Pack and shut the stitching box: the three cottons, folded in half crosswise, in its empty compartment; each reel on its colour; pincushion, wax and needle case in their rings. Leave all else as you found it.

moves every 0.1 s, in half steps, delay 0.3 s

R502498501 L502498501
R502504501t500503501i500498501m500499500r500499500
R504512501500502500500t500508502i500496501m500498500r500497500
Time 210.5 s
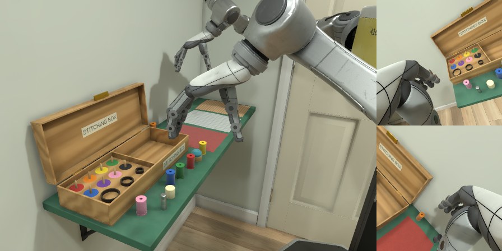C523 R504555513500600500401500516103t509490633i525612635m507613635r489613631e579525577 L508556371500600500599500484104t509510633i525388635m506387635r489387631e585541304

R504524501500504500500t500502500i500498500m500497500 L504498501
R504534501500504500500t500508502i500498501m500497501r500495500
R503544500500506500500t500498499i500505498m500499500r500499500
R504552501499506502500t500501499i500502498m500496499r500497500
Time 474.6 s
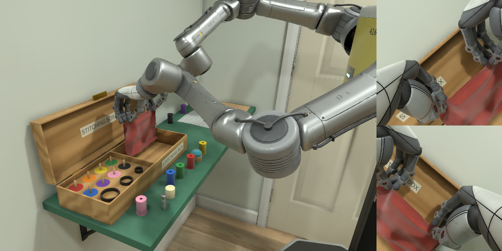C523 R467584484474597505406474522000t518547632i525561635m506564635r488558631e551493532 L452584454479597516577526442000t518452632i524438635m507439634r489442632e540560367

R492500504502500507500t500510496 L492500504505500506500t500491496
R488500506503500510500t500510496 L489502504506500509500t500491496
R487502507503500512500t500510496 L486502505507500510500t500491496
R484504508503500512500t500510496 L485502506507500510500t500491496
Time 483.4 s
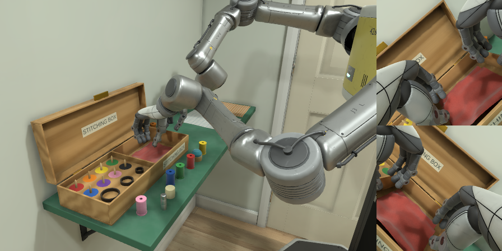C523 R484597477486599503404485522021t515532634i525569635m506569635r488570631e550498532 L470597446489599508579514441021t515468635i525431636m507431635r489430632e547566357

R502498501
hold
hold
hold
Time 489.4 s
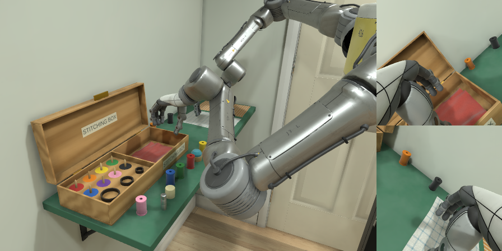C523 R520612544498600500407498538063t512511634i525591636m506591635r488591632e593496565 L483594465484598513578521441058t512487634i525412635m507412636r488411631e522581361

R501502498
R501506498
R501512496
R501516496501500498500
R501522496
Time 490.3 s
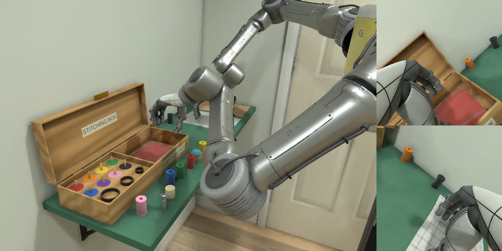C523 R520617544499600500407499538063t512511634i525591636m506591635r488591632e590500564 L483594465484598513578521441058t512487634i525412635m507412636r488411631e522581361

R502506497
hold
hold
hold
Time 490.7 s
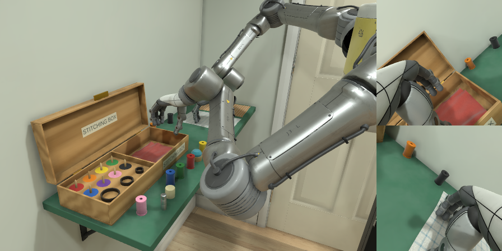C523 R520621544499600500407499538063t512511634i525591636m506591635r488591632e589502564 L483594465484598513578521441058t512487634i525412635m507412636r488411631e522581361

R501498498
R501500498
R501502498
R502504497
hold
R502504491m500501500
R501504486
R501504476
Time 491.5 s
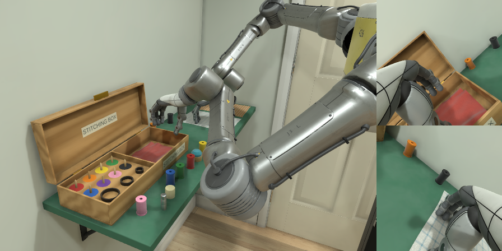C523 R520622544499600500407499538063t512511634i525591636m506591635r488591632e589503564 L483593465483598513578521441058t512487634i525412635m507412636r488411631e522581361

R500504467500498500500
R496504462
R493504460
R489504459t500499500m501500501
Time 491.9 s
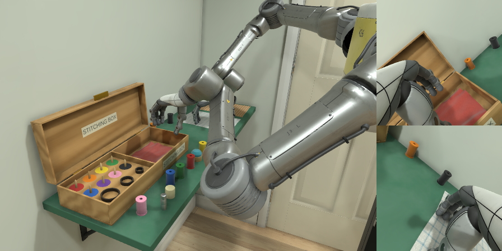C523 R520622540500600501407499537064t512511634i525591635m506592635r488591632e588503563 L483594465483598513578521441058t512487634i525412635m507412636r488411631e522581361

R486502459
R486502459
R484504458499498502500
R484504458i501500500
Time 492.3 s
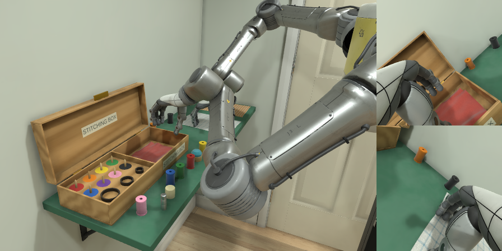C523 R517622533500600501407499537064t512510634i524591636m506591635r488591632e584505561 L483594465483598513578521441058t512487634i525412635m507412636r488411631e522581361

R486502459
R486502459
R483502459
R483502459t500501500i499500500m501502501
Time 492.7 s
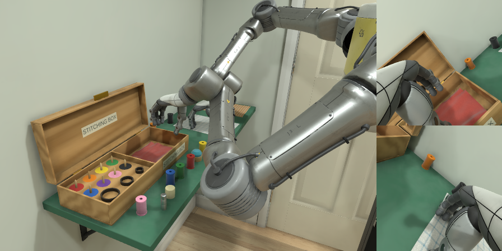C523 R514621526499600501407499536064t512510634i525591636m506590635r488591632e579507559 L483593465483598513578521441058t512487634i525412635m507412636r488411631e522581361

R485502461498498499500
R486502459
R486502459t500501500m502503500
R486502459
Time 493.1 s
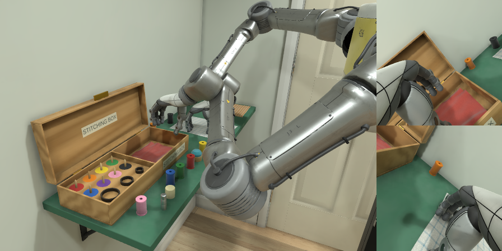C523 R510621519499600501407499536064t512510634i525591636m506590635r488591632e574508555 L483593465483598513578521441058t512487634i525412635m507412636r488411631e522581361

R485502461
R485502461
R485502461i501500500
R485502466500498500500
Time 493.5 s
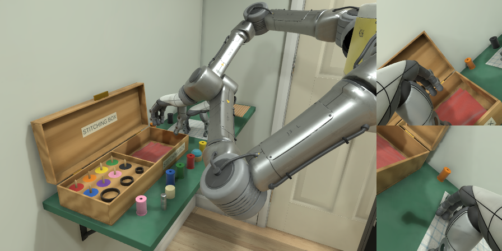C523 R507621511500600500407499536064t512511634i524591636m507592635r488591632e569510552 L483593465483598513578521441058t512487634i525412635m507412636r488411631e522581361

R489502472
R494502478m500501501
R497504485m500500501
R498504489
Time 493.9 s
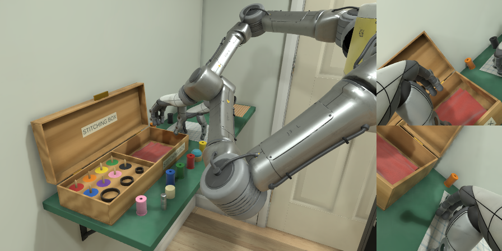C523 R504622505500600501406499535064t512511634i525591635m507592635r488591632e564511548 L483593465484598513578521441058t512487634i525412635m507412636r488411631e522581361

hold
Rm501500501
hold
R502502497
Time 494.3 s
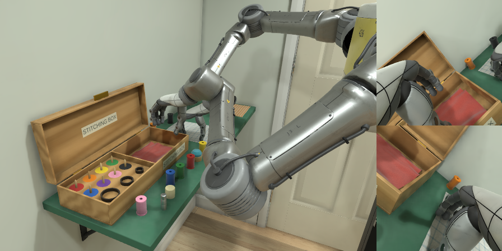C523 R503621503499600501406499535064t512510634i525591635m506592636r488591632e563511547 L483593465484598513578521441058t512487634i525412635m507412636r488411631e522581361

R502498497499498502500m501500500 L505498504500498500500
R503492500t500501500m501499500 L510498510
R505482504500500503500 L515500519501496498500
R508474506501500506500 L521500526503494500500m500499500e503504530
R512472511500498507500m499500500 L529500532503494500500
R513476520500498507500m499499500 L530502536504494498500
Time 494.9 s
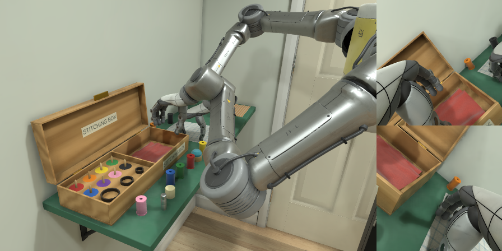C523 R504620504498600501406498535063t512511634i525591635m507591636r488591632e564510548 L484594467484598513579521442058t512487634i525412635m507412636r488411631e523581364

R514482528500498507500 L528504539502494497500
R516488532499498504500t500501500r501499500 L525506539501494498500
R517490533499498504500i500499500 L524508541503496500500
R517492533498500506500i499500500r500499500 L522508540503496500500
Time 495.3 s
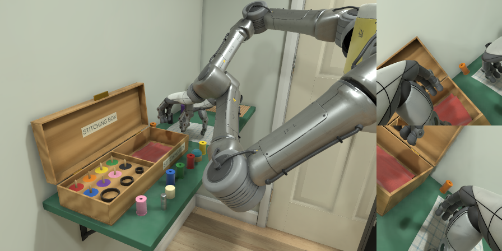C523 R506615508493600501406493533063t512511634i525591635m506591636r488591632e570508553 L490594475485598514582521446059t512487634i525412635m507411636r488411631e525583372

R517492533498500506500i500499500 L522508540503496500500
R516490532500498507500 L522508540503494500500e508500542
R516490532500498507500i500499500m500499500 L522508540
R517490533498498506500 L521508539501496498500
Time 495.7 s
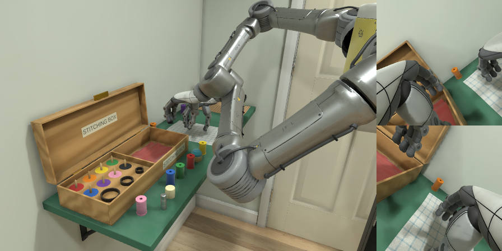C523 R509614515489599499406490533062t512512634i525590635m506590636r489590632e578506558 L495596484485598515584521450059t512487634i525412635m507411636r488411631e528585381

R517490533498498506500 L522510540501496498500
R517490533 L522508540503494500500
R516492532499500504500e527492513 L521508539
R516496532500500507500 L520510536503496500500
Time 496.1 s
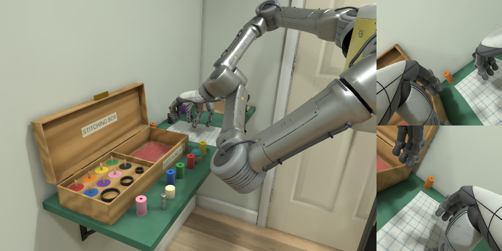C523 R512612523484599498406485531061t512512634i525590636m506590636r488590632e587505563 L499599493486598515586520453059t512487634i525412635m507411636r488411631e530585390

R517502531 L518520529
R520508530500500503500 L516532522
R517508531502500504500e542528517 L511538516e510510510
R517512528502500504500e556546522 L509542512e510510507
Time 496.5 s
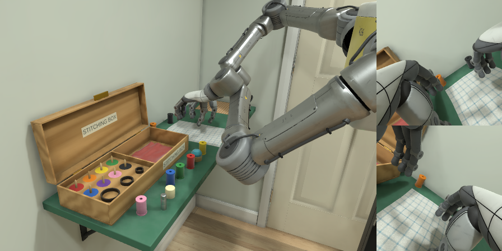C523 R515611530481598497407482531061t512512634i525590636m506590636r488590632e594505566 L503602502485598516587520455059t512487634i525412635m507411636r488411631e535585397

R515516524e553552520 L510544510e512510504
R509520517500500503500e543552513 L510544507e513508503
R507524508e530550507 L506538502e510508500
R503522502e519544505 L501530498e508506499
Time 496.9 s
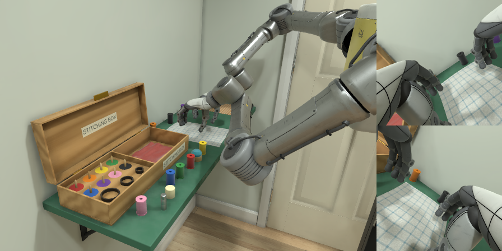C523 R518614537479598498407480531061t512512634i525590636m506590636r488590632e604512570 L505611505485598516587521455059t512487634i525412635m507411636r488411631e537587399

R501516498e512534501 L500522497e506504499
R501510498e506524499 L501514496e504502501
R502504497 L502506497e502502501
R502502497t500501500 Le499500504
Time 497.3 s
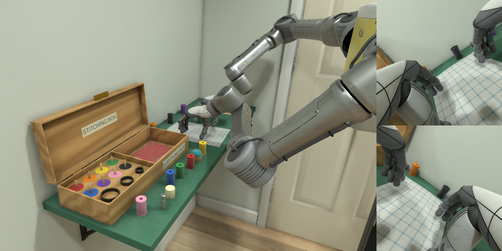C523 R519619538478598498407480531061t512512634i525590636m506590636r488590632e609521572 L506618506485598516587521455059t512487634i525412635m507411636r488411631e539589398

L500498497500498500500
hold
Lt500501499
L501498498
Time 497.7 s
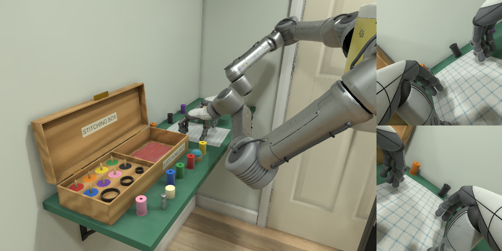C523 R519619538478598498407480531060t512513634i525590636m506590636r488590632e610522572 L506619505485598516587521456059t512487634i525412635m507411636r488411631e539589398

L501500498
R500500497 L500502500
L500502500
R501498498 L500504500t500499501
hold
R500500497
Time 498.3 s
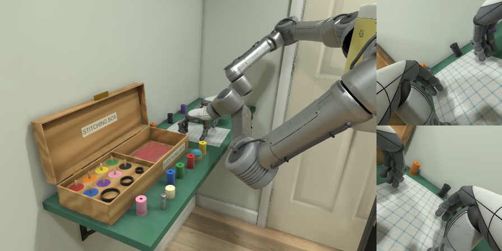C523 R519619538478598498407480531061t512513634i525590636m506590636r488590632e610522572 L506620506485598516588520456060t512488633i525412635m507411636r488411631e540589398

L498504499502500501500
R496500499 L497502500
R493500500 L494502501t500498500
R492500501 L492504501
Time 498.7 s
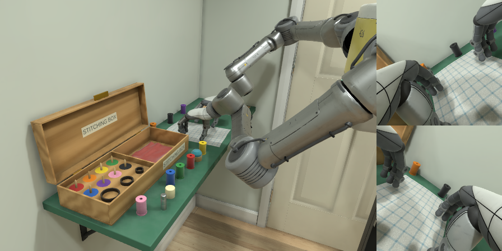C523 R519619538478598498407480531060t512513634i525590636m506590636r488590632e610522572 L505619506485598516587520456060t512488634i525412635m507411636r488411631e539589399

R488498503t500502501 L488504503t501496500
R486498505t500503501 L485502503t501494500
R486500505t500502500 L485502503t501493500
R488500503 L486500502t501492500
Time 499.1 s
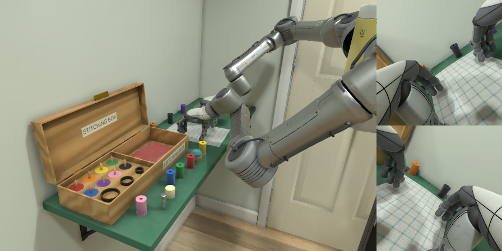C523 R517619539478598498407480531062t512511634i525590636m506590636r488590632e609522571 L504619507486598516587520456064t512491634i525412635m507411636r488411631e539588399

R490498503 L487500500t501492500
R492498501t501504500 L489500502
R494498501
R497498500 L497500500
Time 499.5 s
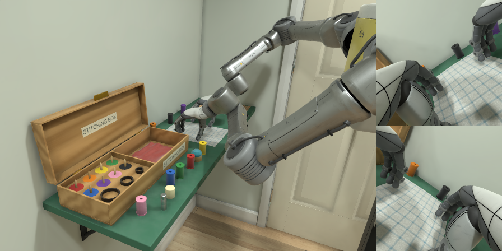C523 R515619540478598498407480531062t512511634i525590636m506590636r488590632e607521571 L501619507486598516587520456058t513486634i525412635m507411636r488411631e538587400

R498498499t500501500 Lt500498500
hold
Lt500499500
hold
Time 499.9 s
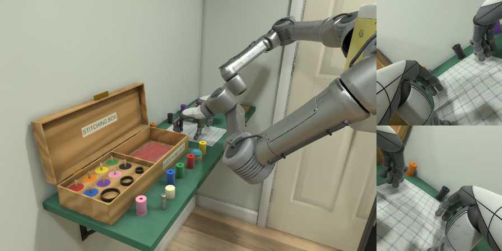C523 R514619540478598498407480531060t512513634i525590636m506590636r488590632e607522571 L500619508485598516587520456057t513485634i525412635m507411636r488411631e538587400

Rt500501500i500498500m500498500r500498500 Lm500501500
R504500498t500502500i500499500m500499500r500495500 L500500497498500499500
R504500498501500498500t500507499i500496499m500498499r500494500 L500500497498500496500i500501500r500501500
R504500498500500497500t500502500i500497500m500497500r500498500 L501502498498500496500
R504500498500500497500t500501500i500499500m500498500r500497500 L501502498498500496500i500502500m500501500r500502500
R505500496500502497500t500506500i500496500m500497500r500496500 L501500498498500496500i500501500
R507500498t500502500i500497500r500497500 L501500498498500496500i500501500m500502500
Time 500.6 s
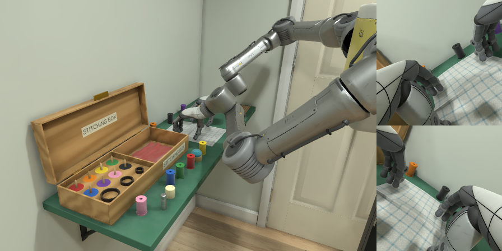C523 R514620540479598498407480531053t513517634i525586635m506587635r489585632e606521571 L500620508487598515588518456056t513485634i525412635m507412636r488411631e538587401

R505500496500500497500t500503500i500495500m500495500r500497500 L501502498499500494500i500501500
R504500498t500502500i500499500m500499500r500497500 L501500498499500494500i500502500m500502500r500501500
R504500498500500497500t500508499i500496500m500498500r500496500 L501500498498500496500
R507500498500500497500t500501500i500498500m500497500r500498500 L501500498498500496500
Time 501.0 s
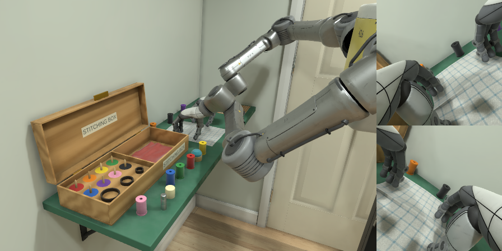C523 R515620540480598498407482532046t514520634i525583635m506584635r489582632e606521571 L500620508491599513588514455054t513484634i525413635m507414636r488413631e538586402

R504500498499500494500t500501500i500499500m500499500r500498500 L501502498498500496500
R501500498497500490500t500506499i500496499m500497499r500497500 L501502498498500493500
R498500499497500490500t500499500i500498500m500497500r500501500 L501502498498500493500
R498500499497500490500t500503500i500498500m500498500r500498500 L500502497498498493500
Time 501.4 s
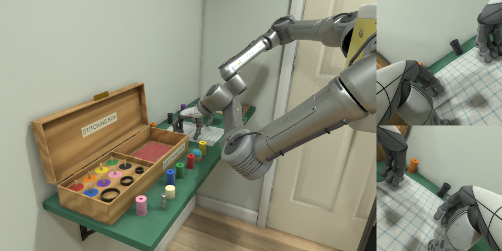C523 R516620540483598497406484531038t514525634i525579635m506580635r489578632e606520571 L500620508494599512589510455052t513483634i525415635m507415636r488414631e537585403

R498500499497500490500t499496501i500501501r500502500 L500502497496498495500
R500500497497500490500 L501502498496500495500
R500498497498500493500 L501500498498500496500t500502500
Rt499497500 L501500498t500503500
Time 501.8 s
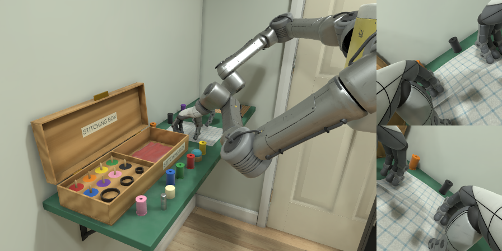C523 R516621540490599495406492532034t515527633i525577635m506578635r489576632e602517570 L500621508500600509589505455051t513482634i525415635m507415636r488414631e537584404

R501498498
hold
hold
Rt500501500 Lt500502500m500499500
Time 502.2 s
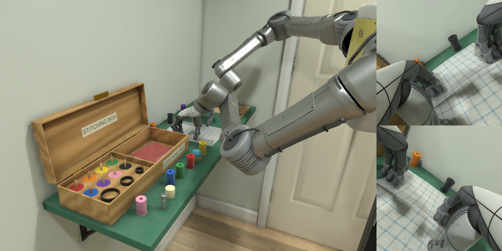C523 R516621540494600494405496532038t514524634i525578636m506578635r489578632e601516569 L500621508502600508589502455051t513483634i525415635m507415635r488414631e537584405

Le494494501
R501500498500500497500 L501500498500500497500e487488500
R500500497499500494500 Lt499503501e484486501
R498500499498500493500 Lt500502501e484486501
Ri500498500r500497500 L501502496498500499500t500499500r500503500
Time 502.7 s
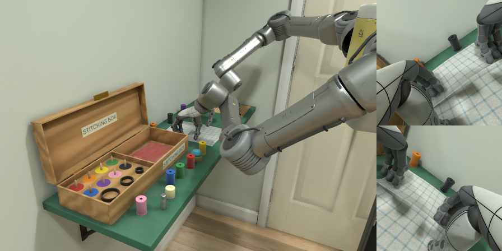C523 R516621540495600494405497532037t514524634i525578636m506578635r489578632e600516569 L500621508503600508589501455052t513484634i525415635m506415635r488414631e536583405

R504500498t500507499i500495499m500498500r500494500 L504502495t500493499i500504500m500502500r500506500
Rt501513497i499492498m500497499 Lt501486498i500508499m500504499
R505500496t500499500i500499500m500499500r500500499 L505502494t501482497i499510499m500507499r500504500
R505500496t499497502i500501501m500497501r500501500 L506502492t501486497i499509498m500508499r500504500
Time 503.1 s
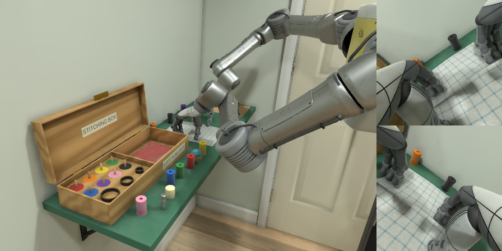C523 R515621540498600493405500532034t515526634i525575635m506578635r489575632e599515569 L500621508503600507590500455051t513483634i525416635m507414635r488417631e534581405

R505500496t499498501i500501501m500501501r500498500 L508500493t500490498i500507499m500508500r500505500
R507500498t500499500r500499500 L506500495t499497500m500507500r500505500
R507502498t500501500i500498500m500496500r500499500 L506500495t499496500i500504500m500507500r500505500
R507502498t500502500i500497500r500499500 L506500495t499498500m500506500r500505500
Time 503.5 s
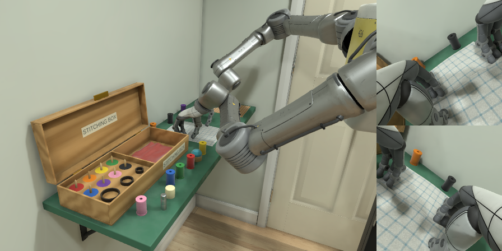C523 R516621540497600493405500532031t515528634i524574636m506577635r489574631e599515569 L501622507503600507589500455024t516464631i524428634m507420634r488423631e534582404

Rm500498500 L505500494t499495499i500504500m499506500r500504500
R508502496t500504499i500497499m500498499r500496500 L505500494t499497500m499506500r500504500
R508502496t500500501i500498500m500499500r500499500 L505500494t499495499i500504499m500506499r500503500
Rt500499500m500499500r500498500 L505500494t498511503i501495501m500502500r500498500
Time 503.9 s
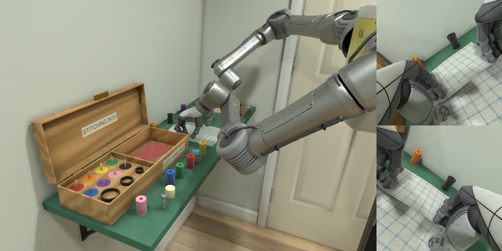C523 R516621540497600493405500532027t515530634i524571636m506577636r489572631e600515569 L502621506503600507589500455016t517461631i524432634m507425635r489429631e534582403

Rt500506499i500496499m500498500r500498500 L504500495i501493502m500500501
Rt501514496i499491497m500495499r500497500 Li500493502r500497500
Rt501516496i499490497m500494499 Li500498501
Rt500511497
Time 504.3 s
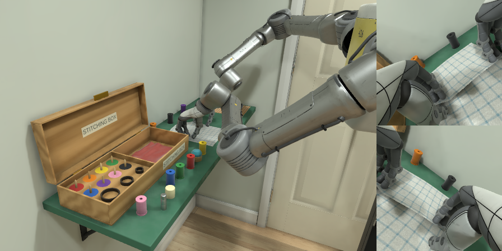C523 R517621540497600493405500532024t516532634i524569635m507576635r489569631e600515569 L503621506503600507589500455022t516467633i525430635m507428635r488429631e534583403

Rt498489503i501507502m500499501r500503500 Li500501500
Rt498488504i501508503r500503500
Rt498488503i501507502m500497501
Rm499496501
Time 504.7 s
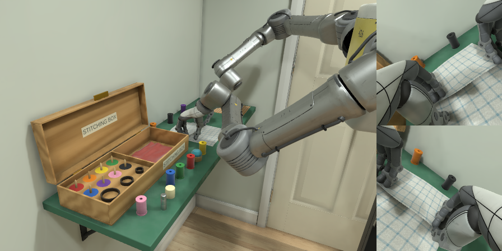C523 R517621540497600493405500532007t518543631i524562633m507572634r489568631e600515569 L503621506503600507589500455026t515470634i525428636m507428635r488428631e534583403

Rt500499500i501500500m500498500r500499500 Lt500499500i500502500m500502500r500501500
R506502495m500497500 L502502497502500501500t500495499i500504499r500505500
R509502494t500502500i500498500m500499500r500498500 L504502495t501488497i499507498m500503499r500506500
R512502494t500504499m500498499r500495500 L506500495t501483495i499509497m500505498
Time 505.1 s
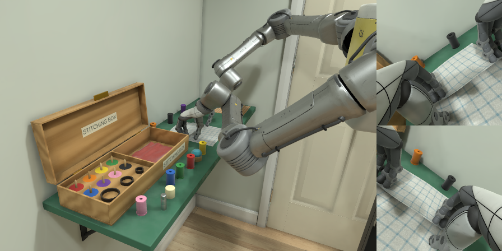C523 R517621540497600493405500532021t516532634i525569635m507571636r489570631e600515569 L503621506503600507589500455025t515470634i525428636m507428635r488428631e534583403

R512502494500500500500t500499500m500499499r500498500 L506500495t501488496i499507498
R509502494t500501501i500498500r500499500 L505500496t500494498m500504499r500501500
R509500494t500503500m499498500r500498500 L505498496t499497500i500503500m500503500r500502500
R509500494500500500500t500499500i500499500m499500500r500499500 L505496496t499498500
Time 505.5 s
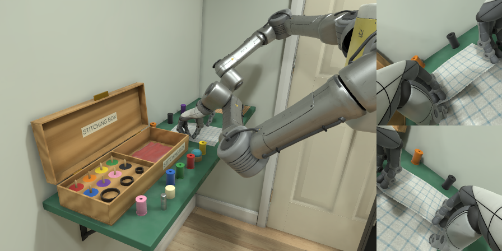C523 R519621539497600493405499532018t516535634i525567635m507572635r489566631e602515570 L504622506503600508589501455003t518455630i524437633m507432634r488434631e535584402

R509500494t500501500i500497500m500496500r500498500 L505498496502500501500t499497499i500503499m499503500r500502500
R509500494t500502500m500493500 L504498495t499496499i499504499m500503500r500503500
R509500494502500501500t501504500i500496500m500489500r500497500 L505498494t499496499
R509500494i499498499m500499499 L506498495t499496499i499504499m500502500
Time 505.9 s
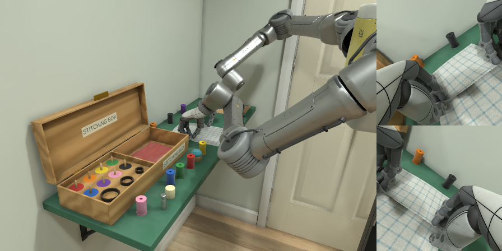C523 R520621539497600493405499532018t516535634i525565636m506573635r489565631e603515570 L505622505502600508589501455000t518454630i524438633m506435634r489436631e535584402

R512502494t500499500i500499500m500498499r500499500 L505498496t499495499i500505499m500502500r500502500
R509500494499502502500t500502500i500498500r500498500 L505498496500500503500t499494499i500506499
R509500494t500503499 L505498496t500494498
R509500494t501510497i499495498m500496499r500498500 L505498496t500493498i499507498m500502500r500502500
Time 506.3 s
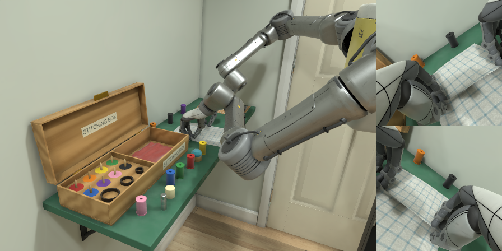C523 R521621538496600494405498532010t517539634i525562635m507569635r489562631e604515570 L505622505502600508589502455000t518453631i524439634m506438634r489439632e535585401

Rt501515495i498492497m500494498r500498500 Lt500492497i499508497m500503499r500502500
R505500496t501513495i499493497 L502498497t500492497r500502500
R502498497502500501500t498492503i501503502m500501501 Lt500492497
Rt499494503i501499501m500499501r500496500 Lt500492497
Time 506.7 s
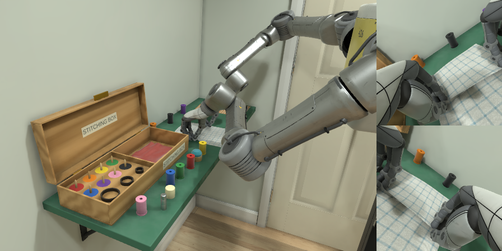C523 R523621538495600493405498532000t518547632i524558634m507566634r489560631e605516571 L506622505501600508589503455000t518453632i525439635m507440634r489441632e536585401

Rt499497502i500497500m500497501r500495500 Lt500492497
Rt500503501i500495500r500495500 Lt500492497
Rt501504500i500495500m500495500r500496500 Lt500492497
Rt501505500i500495499m500495500 Lt500492497
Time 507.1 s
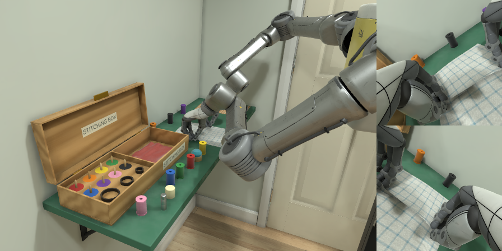C523 R523621538495600494405497532001t517543634i525557635m507563635r489556632e605516571 L506621505501600508589503455000t518453632i525439635m507440633r489442632e536585401

R501498498t501507500m500495500 Lt500492497
Rt501505499i499497499m499498499 Lt500492497
Rt501512495i498492497m499496498 Lt500492497
Rt502518492i496488495m499495497 Lt500492497
